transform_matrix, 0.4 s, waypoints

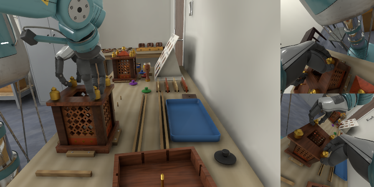R 430 -54 1001, 0 0 -100, 4 100 0, 27, tips 15 26 125, 24 68 125, 6 68 125. L 320 62 1001, 0 1 -100, 52 85 1, 26, tips 16 -27 124, 24 -68 125, 7 -67 125. Base. Camera 590 -494 1153, -9 94 -34, 100 8 -5
right matrix: -0.999 0.038 0.001 0.430 0.038 0.999 -0.005 -0.054 -0.001 -0.005 -1.000 1.001; gripper: 0.027; thumb: 0.015 0.026 0.125; index: 0.024 0.068 0.125; middle: 0.006 0.068 0.125
left matrix: -0.854 0.521 0.001 0.320 0.521 0.854 0.010 0.062 0.004 0.009 -1.000 1.001; gripper: 0.026; thumb: 0.016 -0.027 0.124; index: 0.024 -0.068 0.125; middle: 0.007 -0.067 0.125
base: 0.000 0.000 0.000

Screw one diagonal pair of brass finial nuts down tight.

right matrix: -0.907 -0.421 -0.001 0.430 -0.421 0.907 0.006 -0.053 -0.001 0.005 -1.000 1.003; middle: 0.006 0.067 0.125
left matrix: -0.997 0.080 0.001 0.320 0.080 0.997 0.007 0.062 -0.001 0.007 -1.000 1.000; gripper: 0.027; thumb: 0.016 -0.026 0.124; index: 0.024 -0.067 0.125
